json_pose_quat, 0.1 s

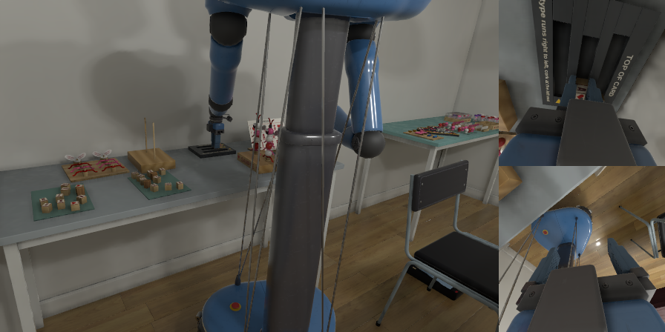R 220 -216 93, 0 0 -100, 0 -100 0, 94. L 648 171 33, 0 0 -100, 95 33 0, 23. Base. Camera -971 382 512, 91 -23 -34, -22 -97 6
{"right": {"position": [0.220, -0.216, 0.093], "rotation": [0.001, -1.000, 0.000, -0.001], "gripper": 0.094}, "left": {"position": [0.648, 0.171, 0.033], "rotation": [0.001, -0.581, -0.814, 0.001], "gripper": 0.023}, "base": [0.000, 0.000, 0.000]}

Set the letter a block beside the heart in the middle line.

{"right": {"position": [0.219, -0.215, 0.093]}, "left": {"position": [0.649, 0.169, 0.033], "gripper": 0.017}}
